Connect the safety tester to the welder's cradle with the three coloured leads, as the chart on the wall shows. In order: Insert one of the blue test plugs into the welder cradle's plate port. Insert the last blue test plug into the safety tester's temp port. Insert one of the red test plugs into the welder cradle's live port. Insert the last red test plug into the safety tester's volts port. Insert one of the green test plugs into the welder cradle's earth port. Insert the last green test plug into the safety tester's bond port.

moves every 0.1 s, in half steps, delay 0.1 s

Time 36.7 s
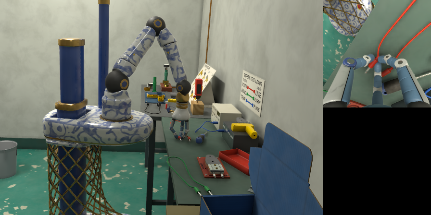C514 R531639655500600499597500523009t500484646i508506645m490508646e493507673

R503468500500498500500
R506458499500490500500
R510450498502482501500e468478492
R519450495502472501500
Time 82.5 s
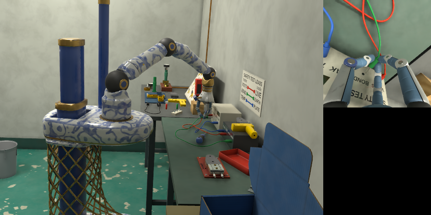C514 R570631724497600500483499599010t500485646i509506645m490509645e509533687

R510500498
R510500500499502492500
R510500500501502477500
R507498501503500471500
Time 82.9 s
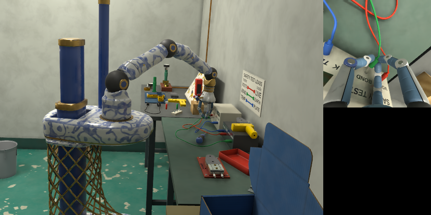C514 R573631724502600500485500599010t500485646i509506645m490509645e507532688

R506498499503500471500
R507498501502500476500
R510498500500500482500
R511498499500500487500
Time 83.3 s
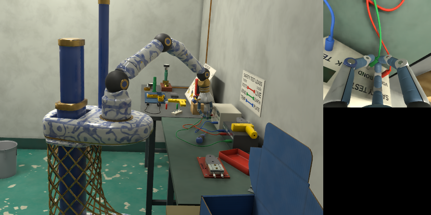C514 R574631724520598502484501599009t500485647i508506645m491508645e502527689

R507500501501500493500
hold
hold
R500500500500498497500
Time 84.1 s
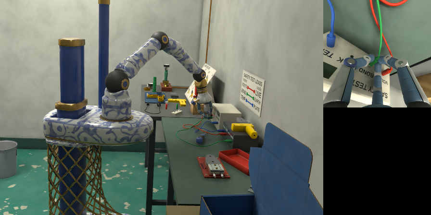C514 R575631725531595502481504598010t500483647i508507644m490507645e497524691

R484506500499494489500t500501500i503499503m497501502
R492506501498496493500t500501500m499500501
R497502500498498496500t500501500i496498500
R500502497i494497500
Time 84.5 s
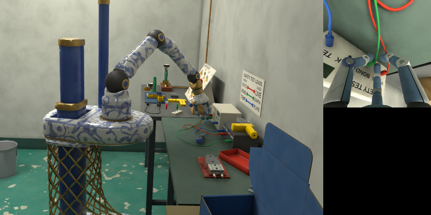C514 R573632725537593502477507597018t500482647i513507647m485509647e494523693

R499500494
Ri495497500
Rt500501500i496498499m502499499
Rt500511495i487493491m514492492
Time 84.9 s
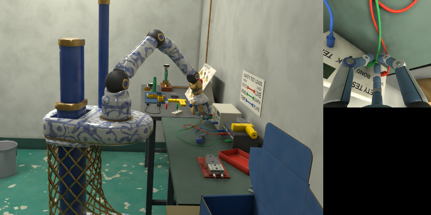C514 R573632724538593502477507597013t500482647i507504647m485509647e493523693

Rt500520489i477487481m525485483
R503500500t500525485i471483473m531482475
R508498499t500522487
R515496497502500501500i474484476m527483478
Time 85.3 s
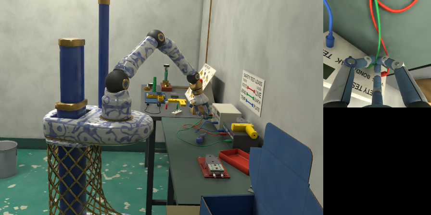C514 R573633725538593502477507597001t500489644i503502644m491507644e494523693

R524496499
R533496501
R538496501
R538496501
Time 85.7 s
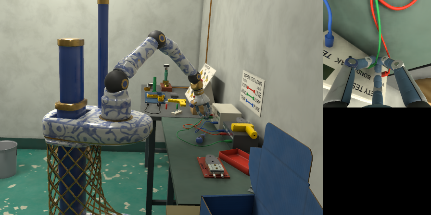C514 R575633725536593502477506597001t500490644i503503644m492507644e497525693

hold
hold
hold
R516496500t500517490i477486480m522483482
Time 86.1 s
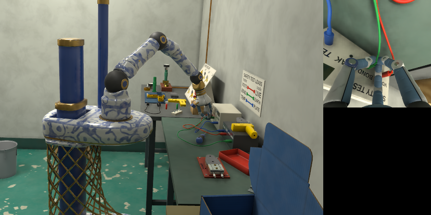C514 R576633725536593502478506597000t500490644i503503644m493508644e497526692

R507498501t500507496i491494491m511490492e493500505
R501500498t500495501i508504500m496499500
R497498497t500490503i514507503m490502503
R494490498t500489503i515507503m489502503
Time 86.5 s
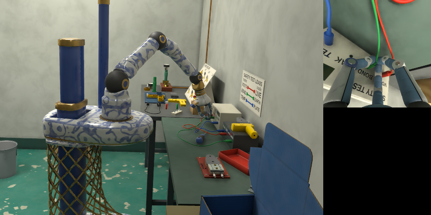C514 R576633725537593503478506597003t500489644i505504644m492508644e496525693

R491482498t500491503i510505502m491501502
R480466499t500493501i508505501m489503501
R468448497t500490500i509506500m490505500
R448430494499500504500t500486500i513507500m488508500
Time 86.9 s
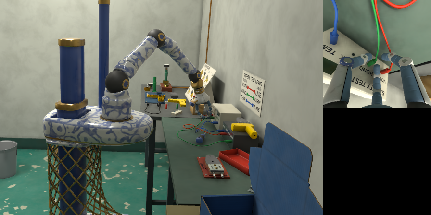C514 R573627724537593503477506597032t500476647i520512647m478511647e491519691

R431422493498500509500t500484500i515508500m487509500
R431428493498498512500t500488500i512507500m489507500
R441440493499498514500
R460458495499500517500
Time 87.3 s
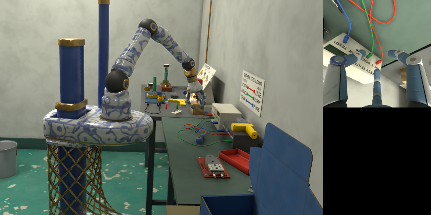C514 R559611723532595503476505597066t500459647i535520647m464520647e481507683

R477474497497500516500
R492488501498500512500
R497496500499500507500
hold
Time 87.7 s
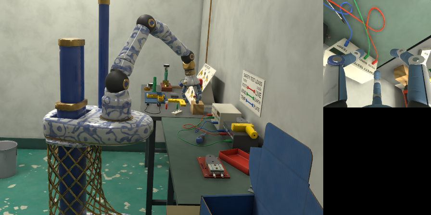C514 R554607722523597502476504597070t500458647i537522647m463522647e482505681

hold
hold
hold
hold
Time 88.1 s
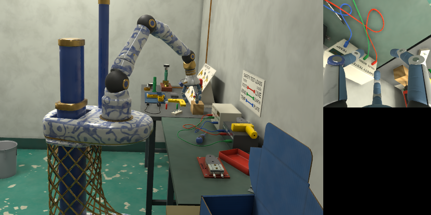C514 R554607722522598502476504597070t500458647i537522647m463522647e482506681

hold
hold
hold
hold
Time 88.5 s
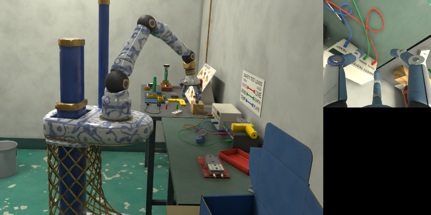C514 R554607722522598502476504597070t500458647i537522647m463522647e482506681

hold
hold
hold
hold
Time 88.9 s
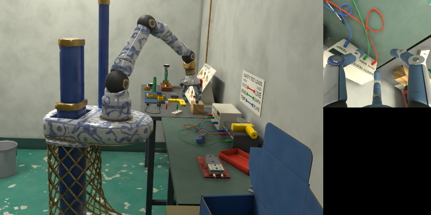C514 R554607722522598502476504597070t500458647i537522647m463522647e482506681

done
